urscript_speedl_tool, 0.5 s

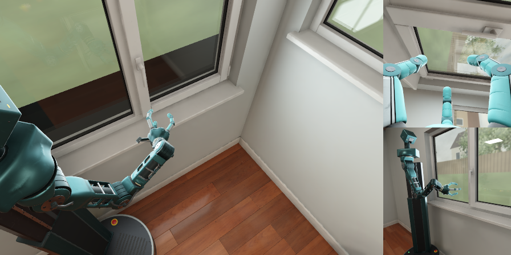R -130 926 728, -9 4 100, 39 -92 7, 83, tips 0 -50 152, 43 25 152, -43 25 152. Camera 2115, 3 81 59, 100 -3 0

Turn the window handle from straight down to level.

speedl(in_tool([0.112, 0.087, 0.158, 0.39, 0.64, -0.71]), a=5)
rq_move(110)
set_thumb([0.000, 0.000, 0.000])
set_index([0.000, 0.000, 0.000])
set_middle([0.000, 0.000, 0.000])
